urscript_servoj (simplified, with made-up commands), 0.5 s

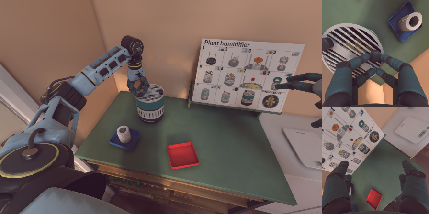R joints 127 48 -104 109 -94 70 4, 555 -149 1185, 63 11 -77, -36 -84 -41, 112, tips 19 -66 131, 19 66 131, -19 66 131, -19 -66 131. L joints 65 61 -47 82 -106 109 164, 508 421 1022, 0 1 -100, -86 50 0, 19, tips 18 17 131, 19 -19 131, -19 -8 128, -19 8 128. Torso joints 711. Base. Head 32 44. Camera 123 45 1415, 61 38 -69, 53 -85 0
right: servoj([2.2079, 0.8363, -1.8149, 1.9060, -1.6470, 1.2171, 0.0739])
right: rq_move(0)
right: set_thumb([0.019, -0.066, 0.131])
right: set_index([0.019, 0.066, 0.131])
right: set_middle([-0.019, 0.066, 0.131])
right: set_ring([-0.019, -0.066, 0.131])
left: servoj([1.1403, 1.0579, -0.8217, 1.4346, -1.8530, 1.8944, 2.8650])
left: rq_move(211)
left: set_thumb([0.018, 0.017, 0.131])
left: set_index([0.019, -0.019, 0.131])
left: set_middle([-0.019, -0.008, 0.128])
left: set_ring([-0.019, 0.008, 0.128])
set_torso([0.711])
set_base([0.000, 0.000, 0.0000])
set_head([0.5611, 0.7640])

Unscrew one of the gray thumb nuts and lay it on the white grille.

left: servoj([1.1195, 1.0656, -0.8208, 1.4367, -1.8414, 1.8751, 2.8557])
left: rq_move(246)
left: set_thumb([0.019, 0.008, 0.128])
left: set_index([0.017, -0.002, 0.125])
left: set_middle([-0.019, -0.005, 0.127])
left: set_ring([-0.019, 0.006, 0.127])
set_base([0.000, 0.000, -0.0001])
set_head([0.5589, 0.7647])
